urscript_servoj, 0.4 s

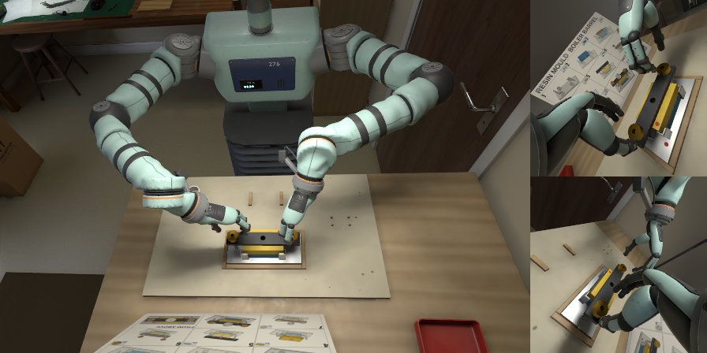R joints 93 48 -69 75 140 -79 -23, 571 -71 1012, 0 0 -100, 5 100 0, 42, tips 13 12 105, 20 67 105, 5 67 106. L joints 103 56 -84 101 92 -66 70, 568 74 1012, 0 1 -100, -91 41 0, 42, tips 12 -12 105, 20 -67 105, 5 -67 105. Torso joints 221. Base. Camera 907 63 1683, -59 -7 -81, -2 100 -7
servoj([1.6147, 0.8423, -1.2001, 1.3044, 2.4419, -1.3713, -0.4074]) # right
rq_move(121) # right
set_thumb([0.013, 0.012, 0.105]) # right
set_index([0.020, 0.067, 0.105]) # right
set_middle([0.005, 0.067, 0.106]) # right
servoj([1.8055, 0.9692, -1.4738, 1.7618, 1.6050, -1.1577, 1.2225]) # left
rq_move(123) # left
set_thumb([0.012, -0.012, 0.105]) # left
set_index([0.020, -0.067, 0.105]) # left
set_middle([0.005, -0.067, 0.105]) # left
set_torso([0.221])
set_base([0.000, 0.000, 0.0000])

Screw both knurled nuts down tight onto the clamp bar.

servoj([1.5760, 0.6752, -1.0648, 1.0434, 2.6149, -1.7797, -0.6610]) # right
rq_move(122) # right
set_index([0.020, 0.066, 0.105]) # right
servoj([1.9454, 0.8649, -1.6219, 1.7638, 1.6099, -1.4219, 1.8914]) # left
rq_move(122) # left
set_index([0.020, -0.066, 0.105]) # left
